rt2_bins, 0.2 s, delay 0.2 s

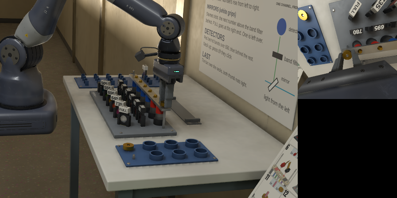R 468 -272 96, 0 0 -100, -12 99 0, 27. Base. Camera 37 -1519 505, 28 91 -29, 96 -27 6

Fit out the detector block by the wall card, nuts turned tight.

0 128 128 128 128 127 42 255 128 128 128
